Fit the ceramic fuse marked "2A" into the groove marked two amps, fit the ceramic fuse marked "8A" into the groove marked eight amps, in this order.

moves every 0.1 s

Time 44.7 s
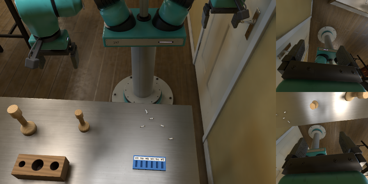C553 R440626370501600500400501500094 L570619413499600500400499500094

L500500500500500500460
L496504496499502500460
L489511490499505500460
L480519483498510500460
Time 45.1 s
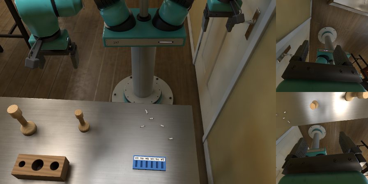C553 R440626370501600500400501500094 L567623410499600499400499506069

L474526477496515500460
L472528476495517501460
L472527477495518502462
L474524478495518502500
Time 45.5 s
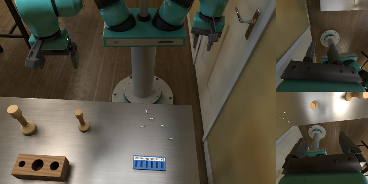C553 R440626370501600500400501500094 L555634399497600492405499531033

L475523479495518502500
L476522481495518502500
L477522482495518502500
L478521482495518503500
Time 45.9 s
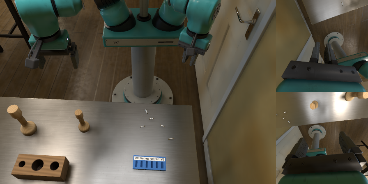C553 R440626370501600500400501500094 L544644391491599487417500556018

L478521482495517504500
L479521483496517504500
L479521483496518503500
L478521483496518504500
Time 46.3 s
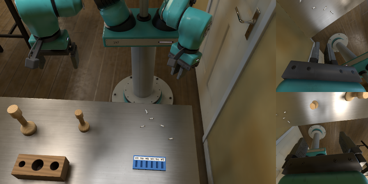C553 R440626370501600500400501500094 L535653383482597485435500576018

L478521484497517504500
L478522483497518504500
L478522482497518504500
L477524481498517505500
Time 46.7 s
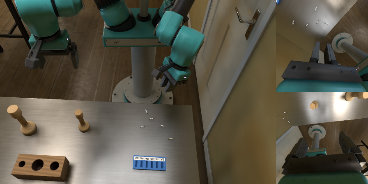C553 R440626370501600500400501500094 L525663376472595487458500591018

L476525480498517505500
L475528478498518505500
L472532476499518505500
L475532478499513504500
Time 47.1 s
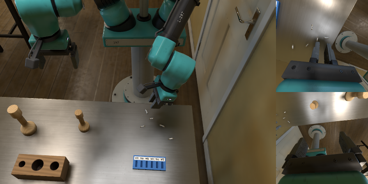C553 R440626370501600500400501500094 L513676366462592494483500599018

L481527483499506502500
L489521489
L495514495
L499508498
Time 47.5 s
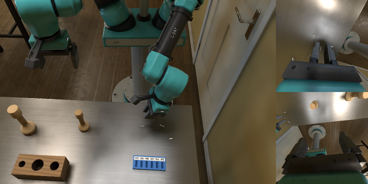C553 R440626370501600500400501500094 L509684362461592495486500599018

hold
L500501500
hold
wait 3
L499504500500500500495
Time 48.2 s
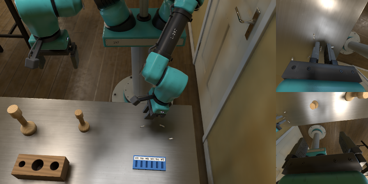C553 R440626370501600500400501500094 L509685362461592494486500599018

L499509500500501500500
L499512500
L499512500
L499509500
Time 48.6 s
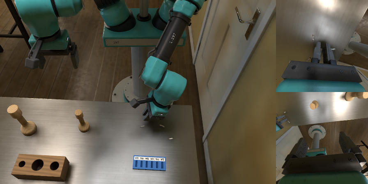C553 R440626370501600500400501500094 L508689362461592495487500599013

L500505500
L500502500
hold
L500500500500500500497
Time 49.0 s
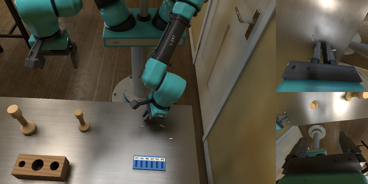C553 R440626370501600500400501500094 L508691362461592495487500599013

L500500500500500500497
L500500500500500500497
hold
L500501500500500500497
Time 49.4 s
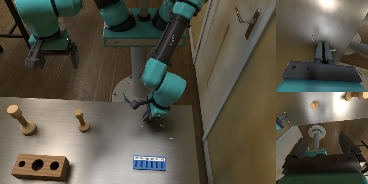C553 R440626370501600500400501500094 L508691362461592495487500599005

hold
hold
L500500500500500500506
hold
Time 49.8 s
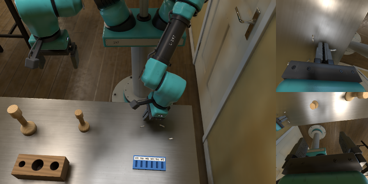C553 R440626370501600500400501500094 L508691362461592495487500599004

hold
hold
hold
L500491499500498500500
L500482495500495500500
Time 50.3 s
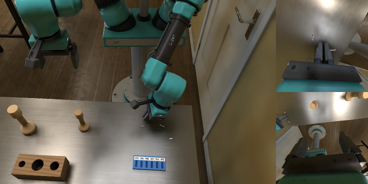C553 R440626370501600500400501500094 L508689362461592494486500599004

L501480487500490500500
L502484479500485500500
L502489476500482500500
L502494476500482500500
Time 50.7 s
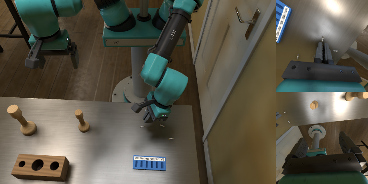C553 R440626370501600500400501500094 L509682354463592487466500594004

L503496476499482500500
L503498476499481500500
L503499478500481500500
L503500479500482500500
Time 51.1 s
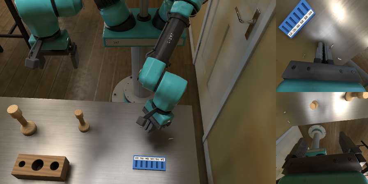C553 R440626370501600500400501500094 L510681343468592477441500580004

L503500479499482500500
L504500479499482500500
L504500480500482500500
L504501479500481500500
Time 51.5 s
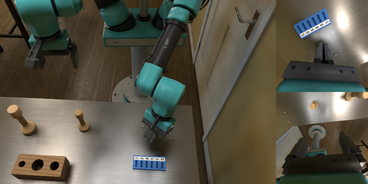C553 R440626370501600500400501500094 L512681334476592470421499561004

L504500479499481500500
L504500479499482500500
L504500478500482500500
L504501478500482500500
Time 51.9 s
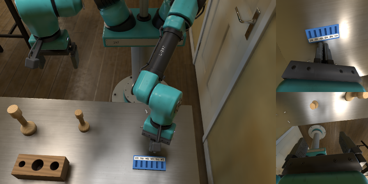C553 R440626370501600500400501500094 L513681325485592464407499537004

L504502477499482499500
L505503475499482499500
L504505477500485500500
L503507480500489500500
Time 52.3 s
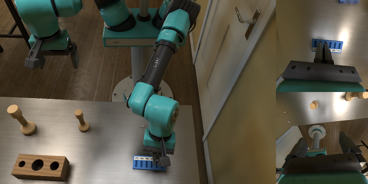C553 R440626370501600500400501500094 L515682315495592462401500512004

L501508487
L501509494499498500500
L500505498
L500502499500500500500
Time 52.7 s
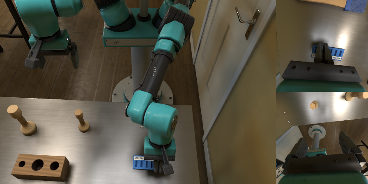C553 R440626370501600500400501500094 L516685311497592461400500506004

hold
hold
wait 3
L500503500
L500506500500499500500
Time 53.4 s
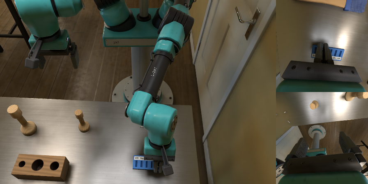C553 R440626370501600500400501500094 L516686311497592461400500506004

L500507501
L499506501
L500505500
L500504500
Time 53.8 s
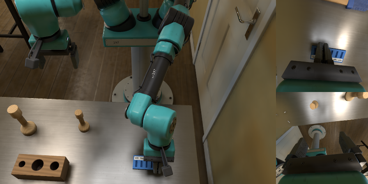C553 R440626370501600500400501500094 L515688311498592461400500505004

hold
hold
hold
L500500500500500500510
L500500500500500500505
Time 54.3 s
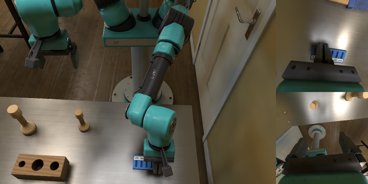C553 R440626370501600500400501500094 L515689311498592461400500505005

hold
hold
hold
hold
L499490503500499500500
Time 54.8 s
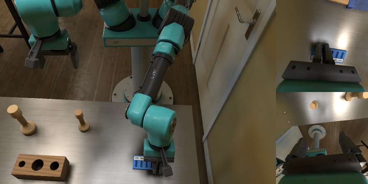C553 R440626370501600500400501500094 L515689311498592461400500505008

L499481508500498500500
L498481517499497500500
L497489525499496500500
L496491530499495500510
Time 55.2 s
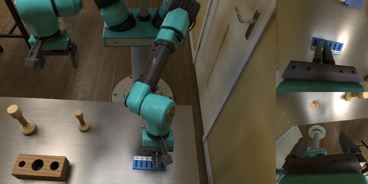C553 R440626370501600500400501500094 L515682318500592460400500501008

L496494534499493500500
L496497541499492500500
L495499547499491500500
L495500550499489500500
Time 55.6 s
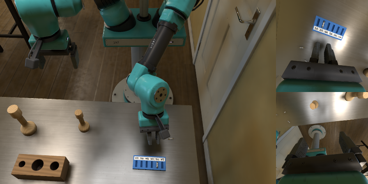C553 R440626370501600500400501500094 L513680335505591458401500489018

L494500552498488500500
L494501553498489500500
L494503550499491500500
L495506540500493500500
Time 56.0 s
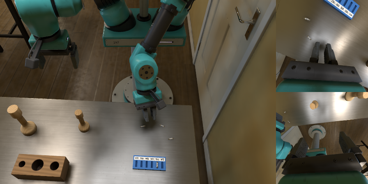C553 R440626370501600500400501500094 L511681358512589456404500473018

L497508528500496500500
L499510515
L499509506
L500505501
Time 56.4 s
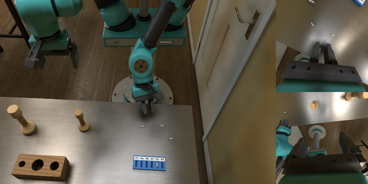C553 R440626370501600500400501500094 L510684366514589457405500469018

hold
hold
hold
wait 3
L501505500500500500496
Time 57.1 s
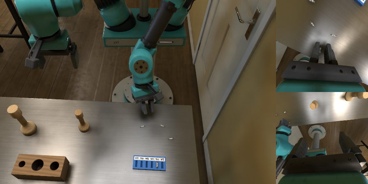C553 R440626370501600500400501500094 L510685366514589457405500469018

L501509500
L501512499
L501511499
L501509500
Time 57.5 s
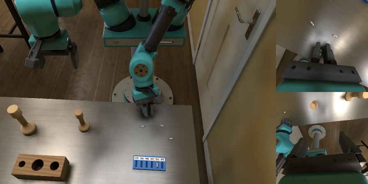C553 R440626370501600500400501500094 L510689366514589457405500469014

L500505501
hold
hold
L500500500500499500496
